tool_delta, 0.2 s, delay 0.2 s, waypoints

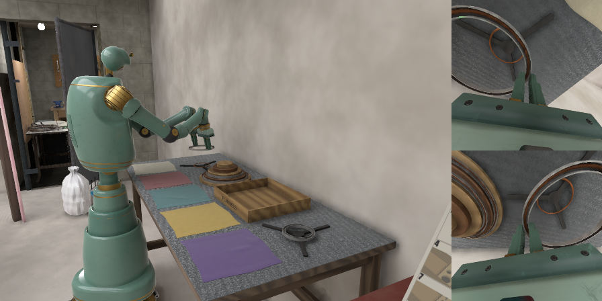R -110 401 1882, 15 98 10, -62 2 78, 10. L -202 400 2003, 15 98 12, -63 0 78, 9. Base. Camera 540, 0 22 98, 100 1 0

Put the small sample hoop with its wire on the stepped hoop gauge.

R499498499498500501490 L502499501500501500491 B496433500
